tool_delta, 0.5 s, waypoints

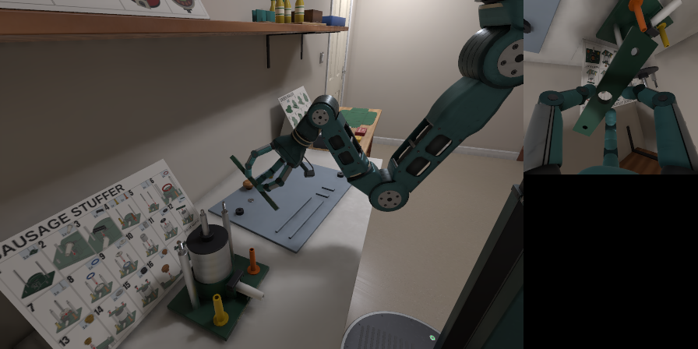R -30 333 588, -77 57 -28, -14 -58 -80, 41, tips 0 -34 152, 24 14 150, -22 13 151. Base. Camera 1414, -2 47 88, 100 5 0

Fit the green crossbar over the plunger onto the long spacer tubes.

R490557530499538448485t500517494i498490498m505489496 B500500500
